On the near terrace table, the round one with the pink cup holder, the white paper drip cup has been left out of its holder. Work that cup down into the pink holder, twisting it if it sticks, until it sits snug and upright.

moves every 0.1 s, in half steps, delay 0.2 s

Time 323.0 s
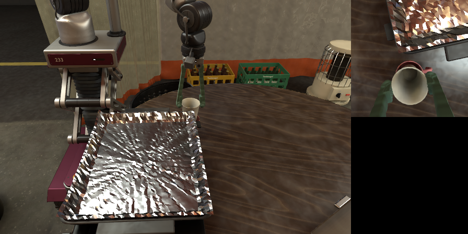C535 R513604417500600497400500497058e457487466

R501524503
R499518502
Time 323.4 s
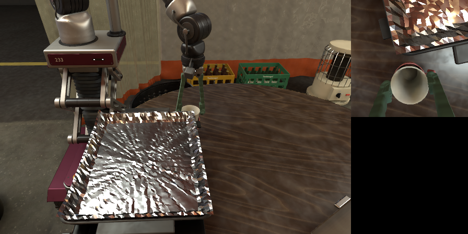C535 R513610417500600497400500498062e459490465

R500514504
R498514503
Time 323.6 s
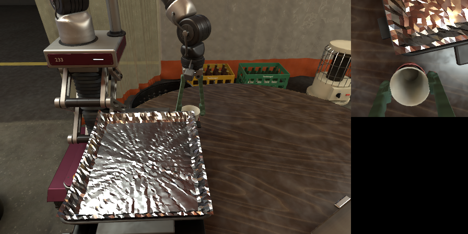C535 R513610417500600497400500497064e459491465

R497514505
R497514505500500500512
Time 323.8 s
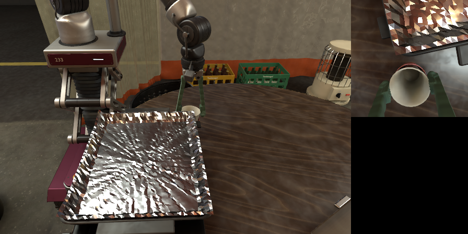C535 R513611417500600497400500497065e459491465

hold
R501504503
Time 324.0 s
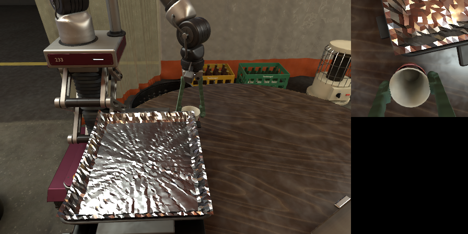C535 R513613417500600497400500497071e459492465

hold
hold
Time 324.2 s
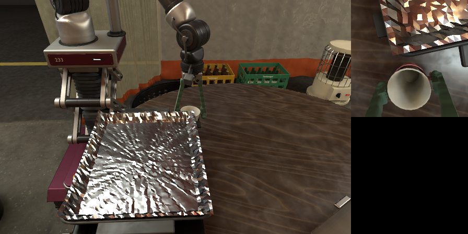C535 R513613417500600497400500497077e459492464

hold
R498490508
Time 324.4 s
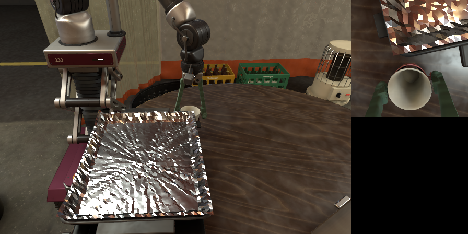C535 R513613417500600497400500497077e459492464

R496482511500500500481
R499484509
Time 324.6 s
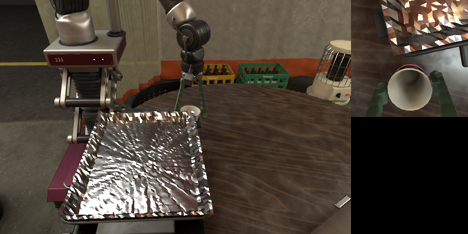C535 R513613417500600497400500497077e459492465

R500494504
hold
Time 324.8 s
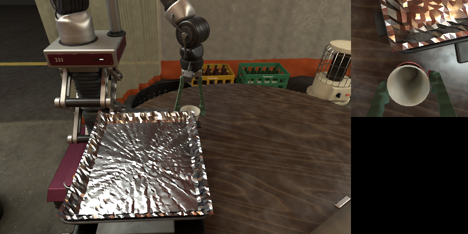C535 R513611418500600497400500497066e459490465

hold
hold
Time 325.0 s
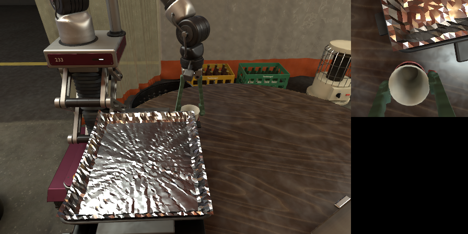C535 R513611418500600497400500497063e459490465

hold
hold
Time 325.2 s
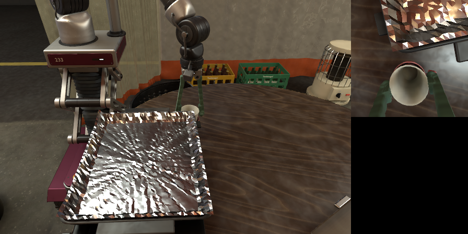C535 R513611418500600497400500497061e459490465

hold
R500492504499504502500
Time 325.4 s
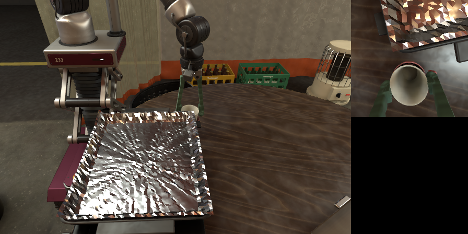C535 R513611418500600497400500497060e459490465

R500486504499510502500
R501486503498520499500
